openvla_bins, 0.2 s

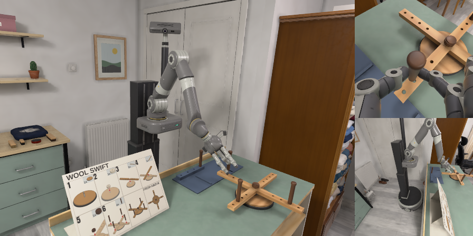R 290 242 1304, 67 73 14, -8 25 -96, 13, tips 0 -20 175, 30 102 174, 0 16 177, -30 96 176. Base. Camera 710, 4 -97 -25

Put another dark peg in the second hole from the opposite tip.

129 133 129 128 128 128 0 128 128 128 128 128 128 128 128 128 128 128 128 128 128 128
